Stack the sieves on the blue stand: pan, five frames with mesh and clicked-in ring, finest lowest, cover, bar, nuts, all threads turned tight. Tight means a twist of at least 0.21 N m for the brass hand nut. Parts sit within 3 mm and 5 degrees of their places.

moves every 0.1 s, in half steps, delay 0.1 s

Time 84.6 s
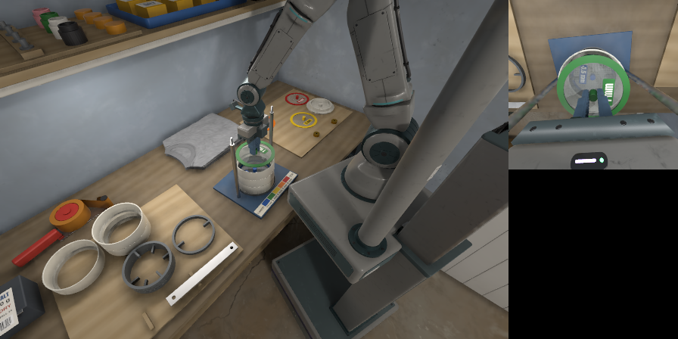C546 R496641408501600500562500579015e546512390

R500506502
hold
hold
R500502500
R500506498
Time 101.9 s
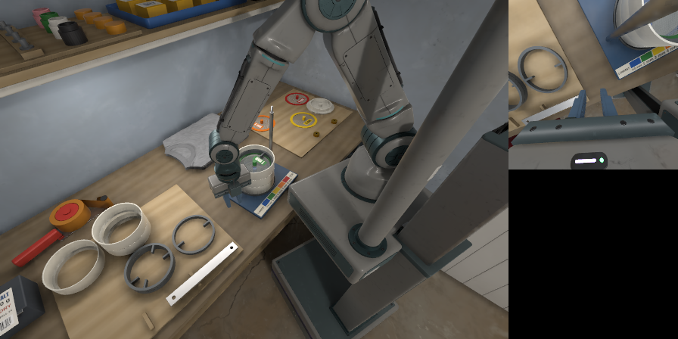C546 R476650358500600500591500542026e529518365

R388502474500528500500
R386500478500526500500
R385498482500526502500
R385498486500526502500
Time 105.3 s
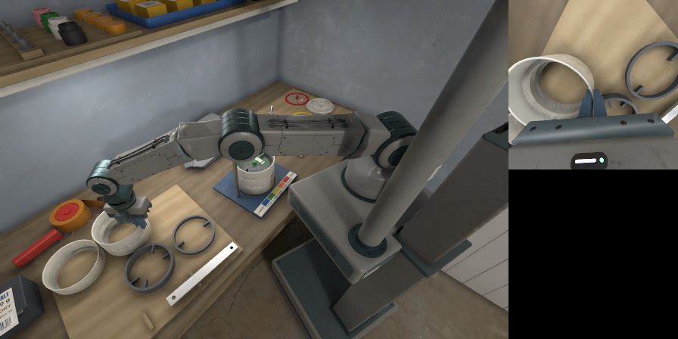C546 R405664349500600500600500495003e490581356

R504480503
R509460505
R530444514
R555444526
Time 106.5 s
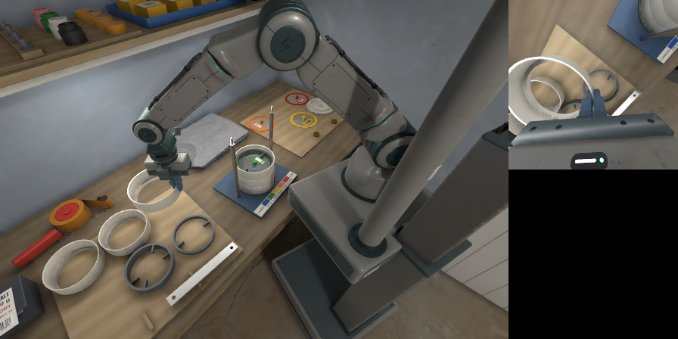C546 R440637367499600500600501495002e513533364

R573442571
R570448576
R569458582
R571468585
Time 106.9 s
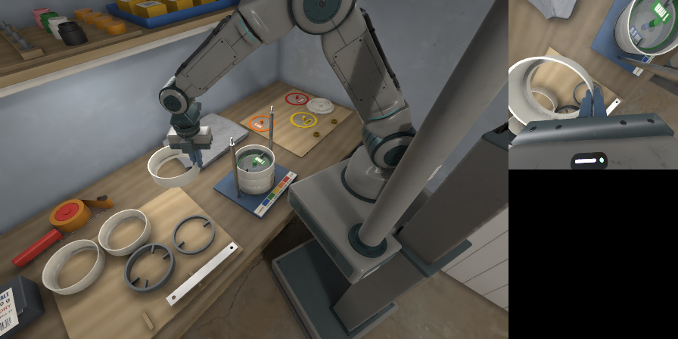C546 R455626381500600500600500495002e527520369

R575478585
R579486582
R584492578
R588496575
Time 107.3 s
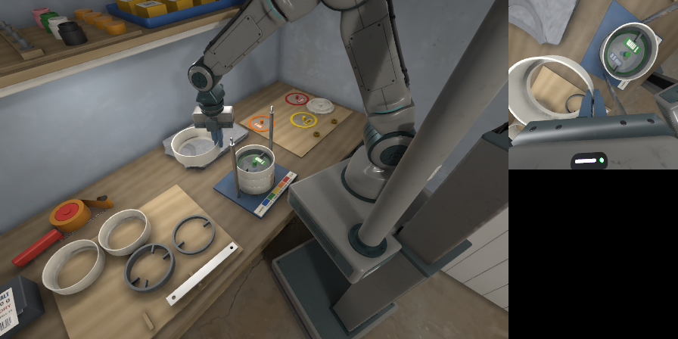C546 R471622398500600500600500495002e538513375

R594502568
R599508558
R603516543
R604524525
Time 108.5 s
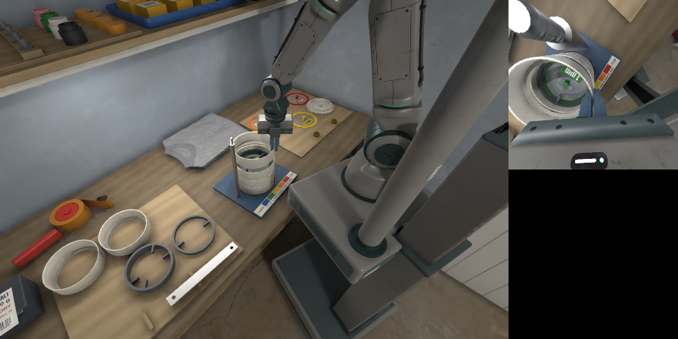C546 R514638407500600500600500495002e556506380

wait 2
R500500500
R500506500
R500510500
R500512500
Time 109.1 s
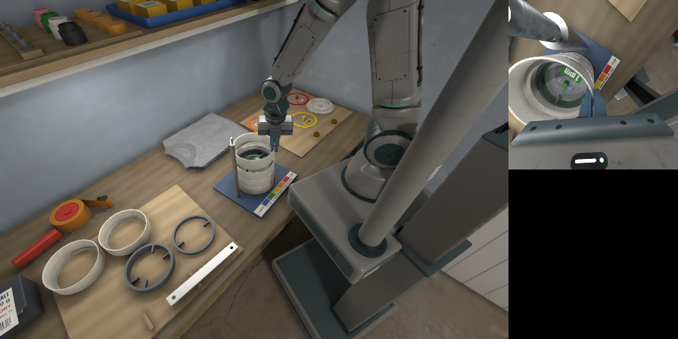C546 R514639407500600500600500495002e554507380

R500512500
R500512500
R500512500
R500512500
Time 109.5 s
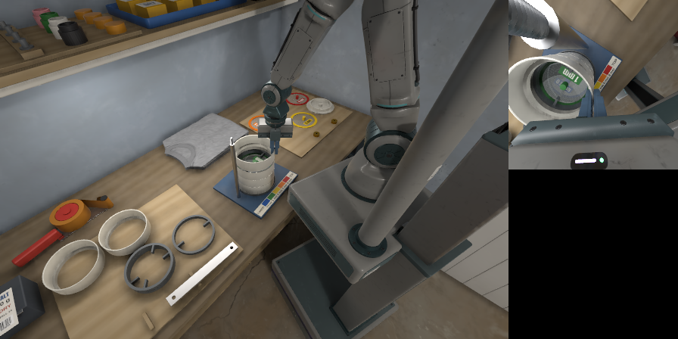C546 R514642407500600500600500495002e552508381

R500510500
hold
hold
hold
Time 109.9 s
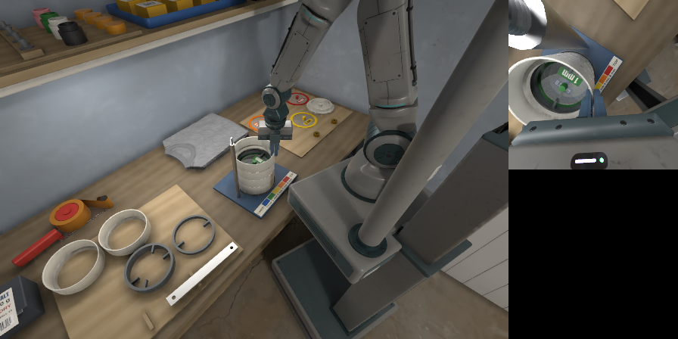C546 R514643407500600500600500495002e550508382

R500500500500500500515
hold
hold
hold
R500494500
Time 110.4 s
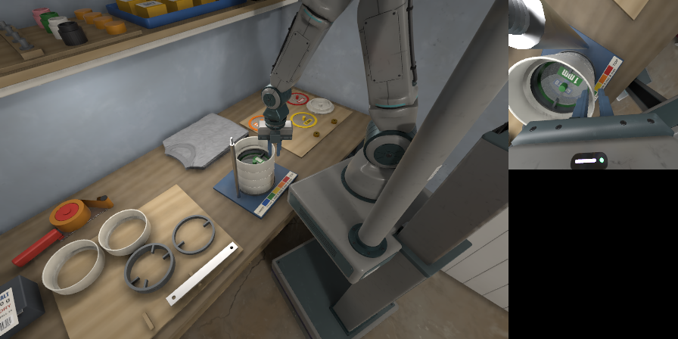C546 R514643407500600500600500495017e550508382

R502476500
R504452503
R512432512500498500500
R526424528500492500500
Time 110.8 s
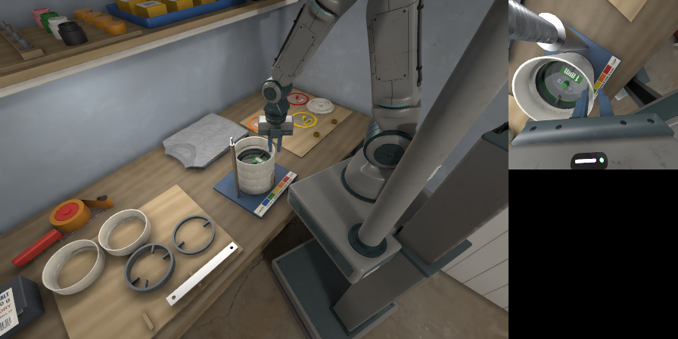C546 R514637407500600500600500495017e555507380

R543426550500486500500
R555436570500482500521
R559456585500480500500
R557480595498478500500
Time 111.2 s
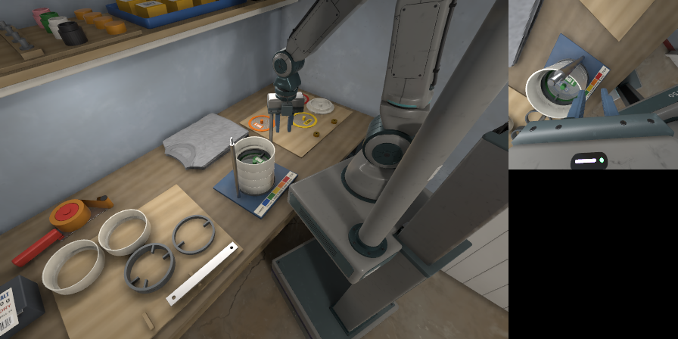C546 R523623419499600500600501505039e569503376

R552506602498474500500
R548524604500472498500
R542536603502472500500
R538544602502472500500
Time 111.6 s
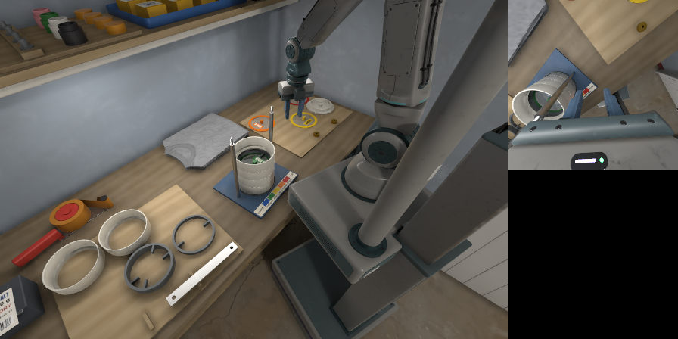C546 R534624439500600499597500523038e567504383

R536550602502470500500
R535554600500470500500
R535554600502470500500
R535556598502470500500
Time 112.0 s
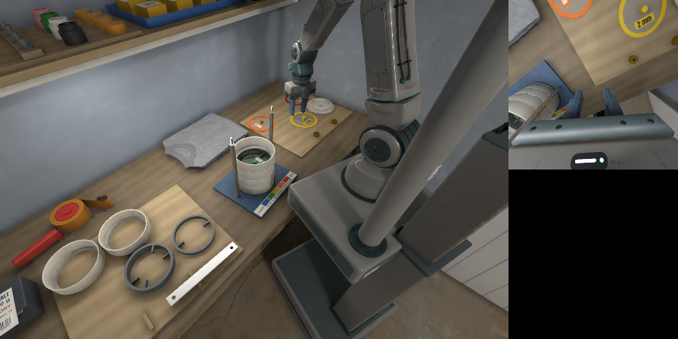C546 R542635459500600499591500542038e560510400

R537556598502470500500
R535556598500472500500
R535556598502472500500
R535558596502472502500
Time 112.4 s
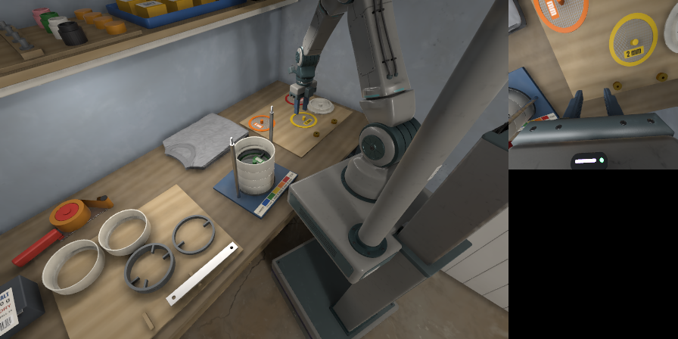C546 R549646479500600499580500560038e559521419

R535558596502474502500
R535560594502478500500
R530560587502480500500
R527558579502482500500
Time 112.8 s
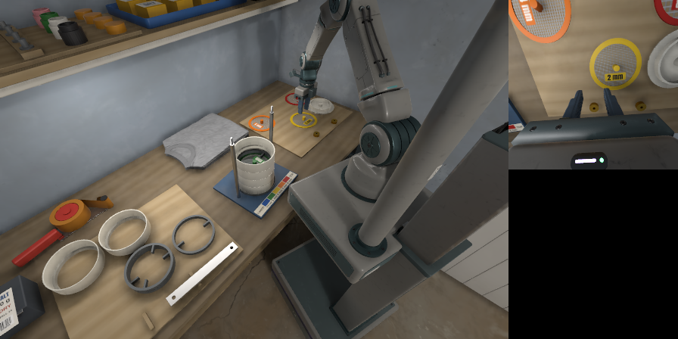C546 R557658498500600500569500573038e563534436

R523554566500486500500
R517548551500490500500
R510538532
R506526517
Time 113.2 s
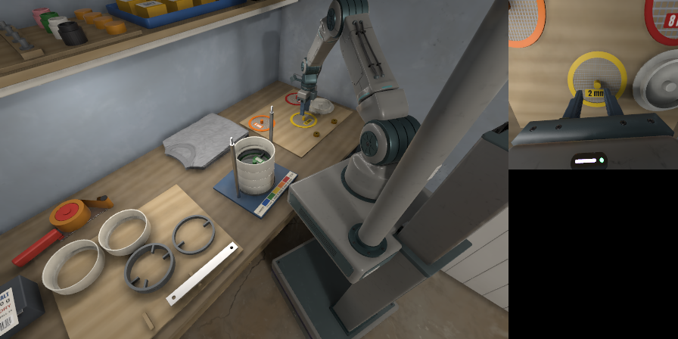C546 R561669511500600499562501579038e567548447

R503514506
hold
hold
R500510500
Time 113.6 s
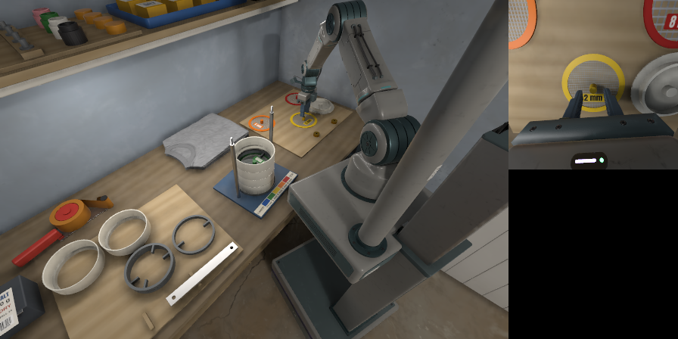C546 R562672512500600499562500579038e567552449

R500522500
R500528500
R500522500
R500518500
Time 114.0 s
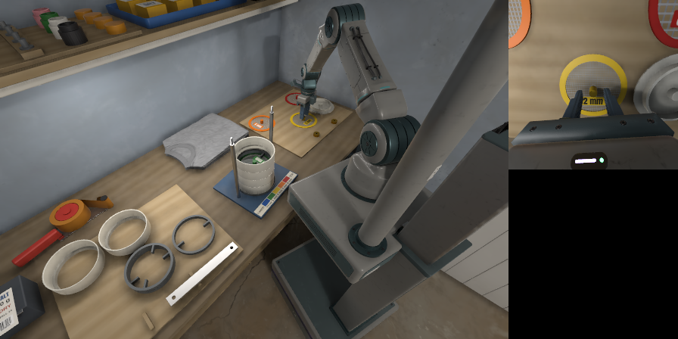C546 R562676512500600500562500579038e567554450

R500516500
R500512500
R500506500
R500502500
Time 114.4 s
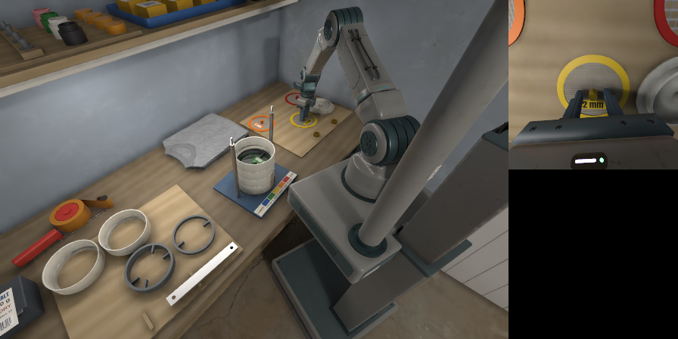C546 R562679512500600500562500579038e567556451

hold
R500500500500500500462
R500500500
hold
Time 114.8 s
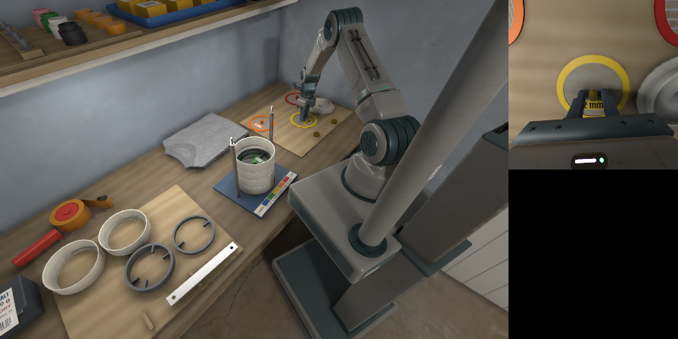C546 R562679512500600500562500579016e567556451

hold
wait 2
R497484492
R495466481
R490454458
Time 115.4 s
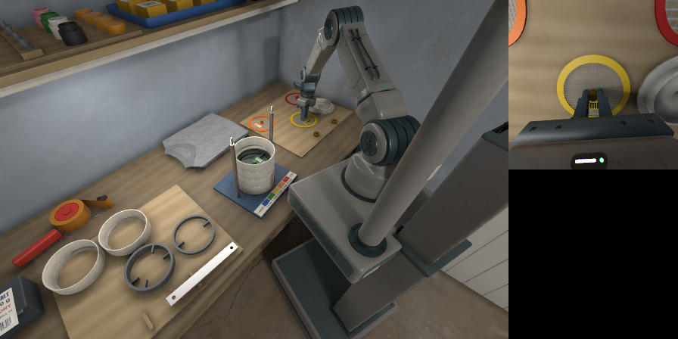C546 R561677511500600500562500579015e567556451

R485454433
R480452414
R477450406
R475452402
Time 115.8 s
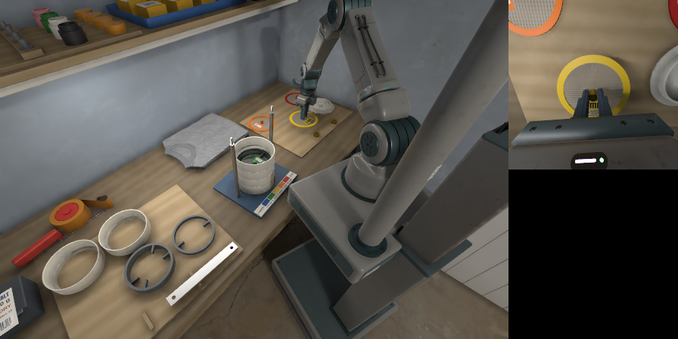C546 R558667497500600500562500579015e565543443

R476454400
R476456398
R476456398
R476456400e482442423
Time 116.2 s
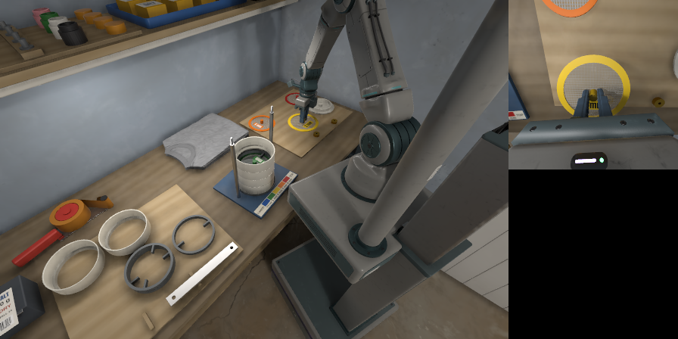C546 R553658477500600500562500579015e563528430

R476456400e485446421
R476456400e493448418
R476456398e501452417
R476456400e506456414
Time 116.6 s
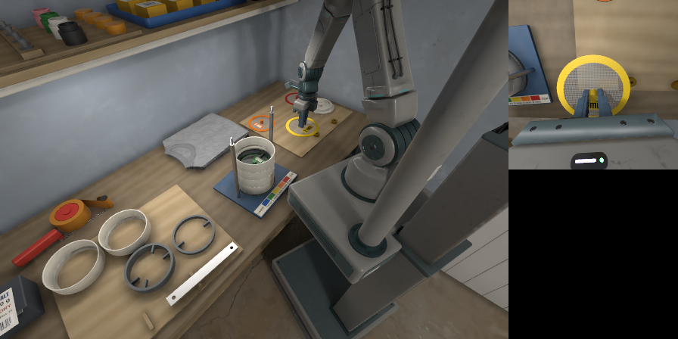C546 R548649457500600500562500579015e561517414

R474458399e512458413
R471458401e516462413
R469456403500500498500e522466414
R465456402
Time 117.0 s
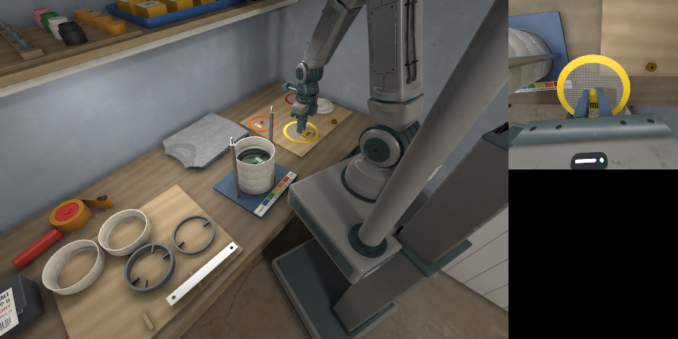C546 R542641436500600500562500579015e563508396

R463458404
R456460407
R450460410
R437462418
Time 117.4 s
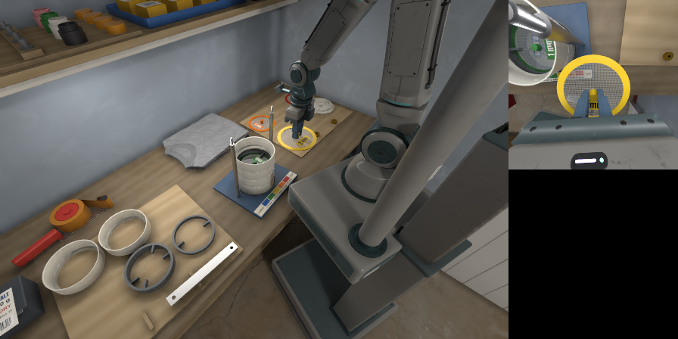C546 R534632417500600501562499579015e569503380

R425466429
R408476451
R397486471
R396502496
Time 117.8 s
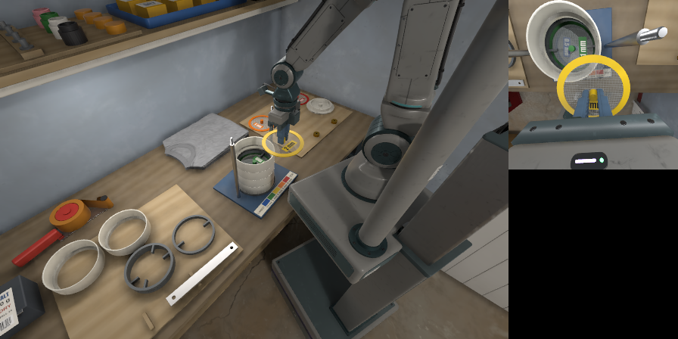C546 R518626404500600501562499579015e571502374

R403512513
R420524521
R438530524
R463532517
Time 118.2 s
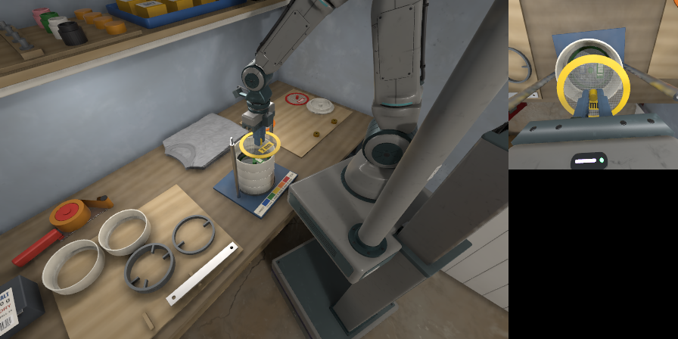C546 R500629406501600500562500579015e557506380

R482526510
R495516503
R498506502
hold
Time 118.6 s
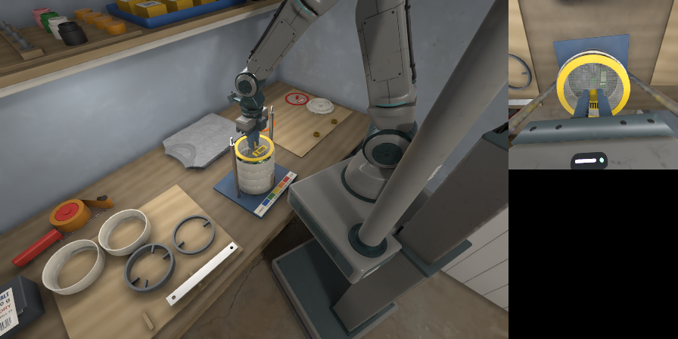C546 R496634408500600500562500579015e549509384

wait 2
R502502500
R500506498
R500510498
R500512500
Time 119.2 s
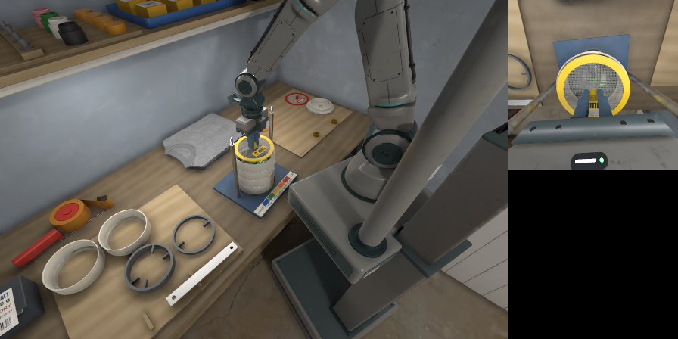C546 R496634408500600500562500579015e549509384

R500512500
R500512500
R500512500
R500512500
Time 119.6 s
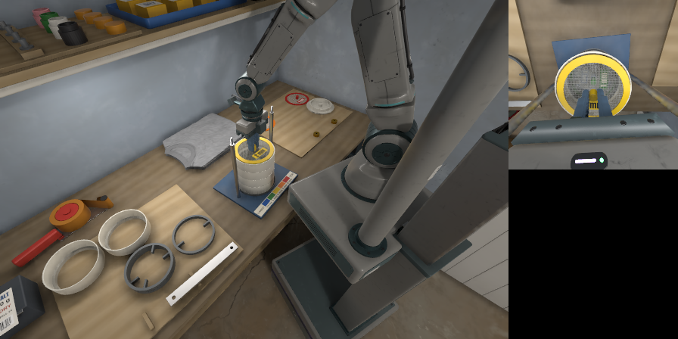C546 R496637408500600500562500579015e547510385

R500512500
R500512500
R500512500
R502512500
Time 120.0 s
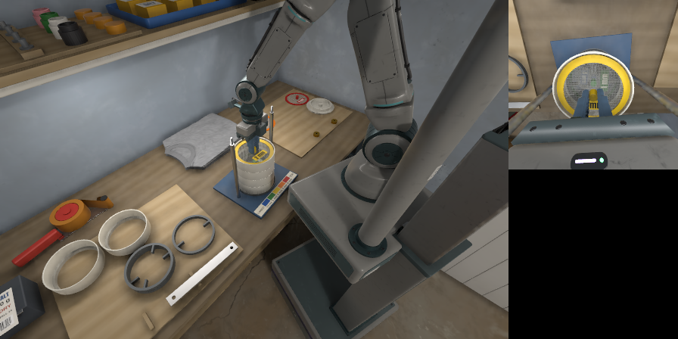C546 R496639408500600500562500579015e545511386

R502512500
R500510500
R500510500
R500512500
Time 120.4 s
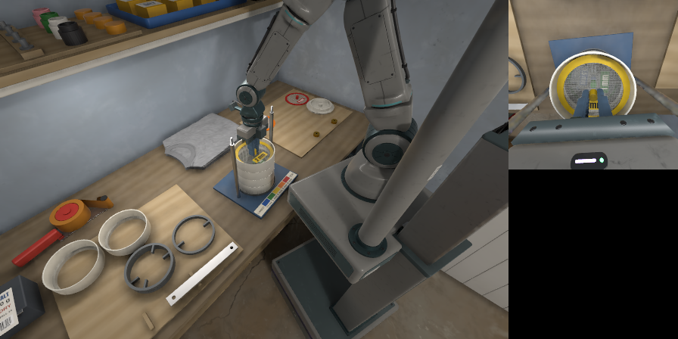C546 R496642408500600500562500579015e544512387

R500514500
R500512500
R500510500
R502510500
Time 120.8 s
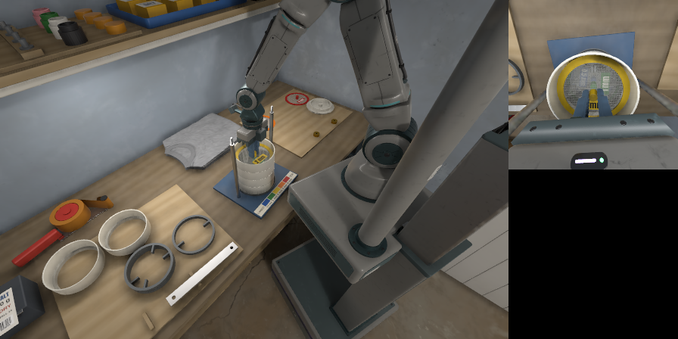C546 R496644408500600500562500579015e542513388

hold
hold
R500500500500500500515
hold
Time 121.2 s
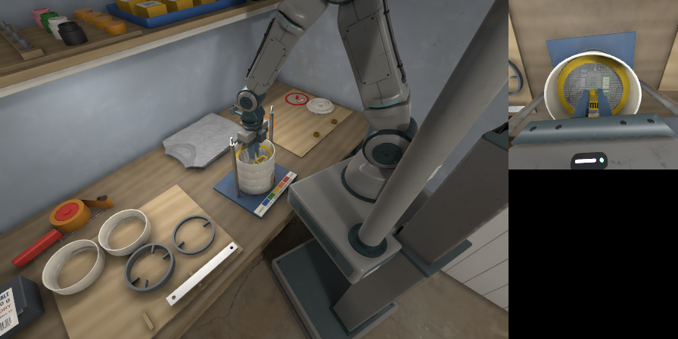C546 R496646408500600500562500579015e541514388

hold
hold
hold
R500488500
R500468500
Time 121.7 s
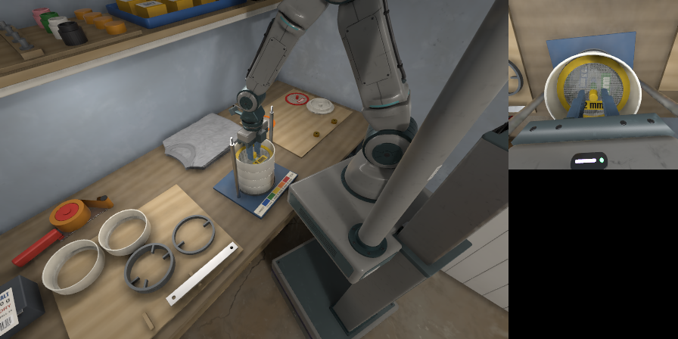C546 R496646408500600500562500579030e541514388

R496442501
R491422505
R473412506
R449410503500500498518
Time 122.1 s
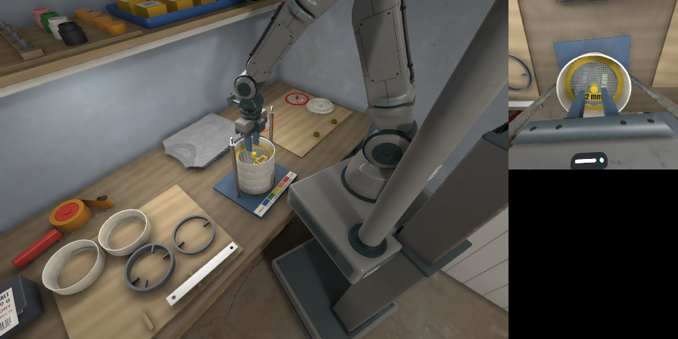C546 R494633409499600500562500579030e548510385

R428426484500492498500
R415454460500484500500
R414486437500476500500
R416510424500470500500
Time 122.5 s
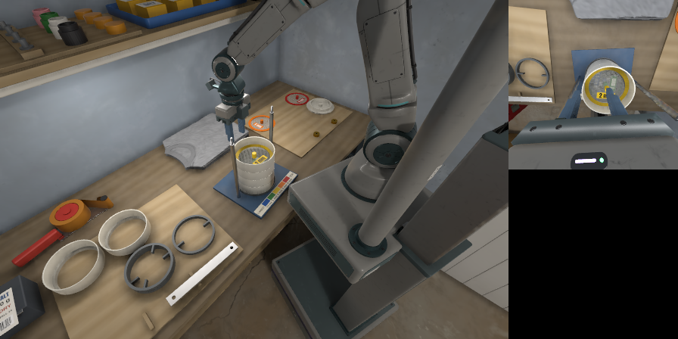C546 R480620404500600500556500583048e549509382

R423528417500466500500
R429536413500464500500
R433540414500464500500
R435542414500464502500
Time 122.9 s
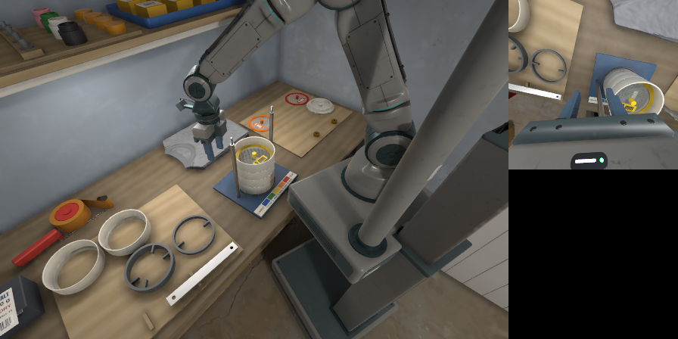C546 R464626387501600500535499594048e537514380

R436544412498464502500
R437546413498464502500
R437546413500466500500
R437544413500468500500
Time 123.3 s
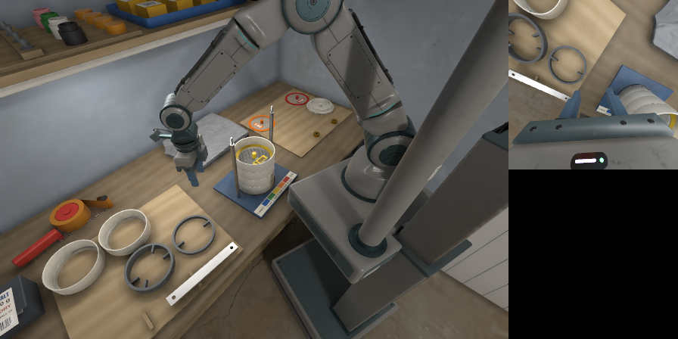C546 R451635370500600500510500599048e524523377

R437542413500474502500
R435542414500482502500
R435544416
R435546414
